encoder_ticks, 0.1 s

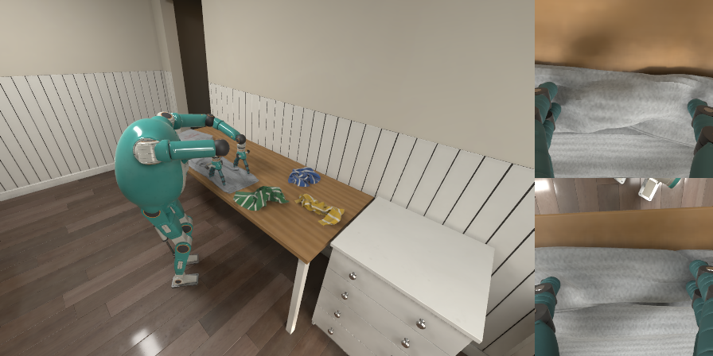R joints 98 18 -97 99 86 -67 -20, 323 71 833, 0 0 -100, -53 85 0, 126, tips 0 -75 145, 12 74 147, -12 73 147. L joints 77 50 -78 85 -96 75 -7, 508 193 835, 1 -1 -100, 53 -85 1, 126, tips 0 75 145, 12 -74 147, -12 -74 147. Torso joints 485. Base. Camera 314 -1281 1666, 22 82 -52, 97 -23 5
3160,2255,947,3180,3026,1291,1817,126,0,-75,145,12,74,147,-12,73,147,2928,2619,1157,3014,954,2903,1971,126,0,75,145,12,-74,147,-12,-74,147,485,0,0,2048

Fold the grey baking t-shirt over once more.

3172,2262,961,3189,3039,1279,1816,126,0,-74,146,12,74,147,-12,74,147,2940,2627,1164,3025,964,2917,1974,126,0,75,145,12,-74,147,-12,-74,146,485,0,0,2048
